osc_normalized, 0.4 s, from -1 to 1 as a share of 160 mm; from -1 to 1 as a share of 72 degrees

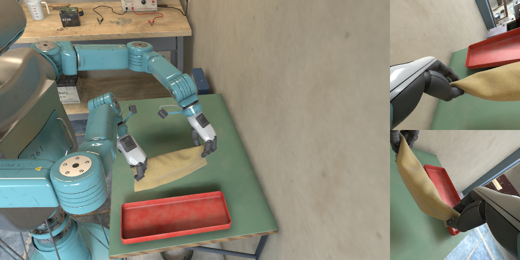R 393 5 111, 0 0 -100, 75 -66 0, 1, tips 14 35 125, 20 51 126, 4 52 126. L 577 120 111, 0 0 -100, -84 55 0, 1, tips 17 -37 124, 22 -56 126, 4 -50 124. Base. Camera 603 -527 788, -6 74 -67, 99 11 3

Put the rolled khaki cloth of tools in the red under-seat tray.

[-0.020, -0.127, -0.110, -0.001, 0.002, -0.142, 1.00, 0.000, 0.000, 0.000, 0.000, 0.000, 0.000, 0.000, 0.000, 0.000, 0.119, -0.415, -0.107, -0.003, 0.004, -0.124, 1.00, 0.000, 0.000, 0.000, 0.000, 0.000, 0.000, 0.000, 0.000, 0.000, 0.000, 0.000, 0.000]
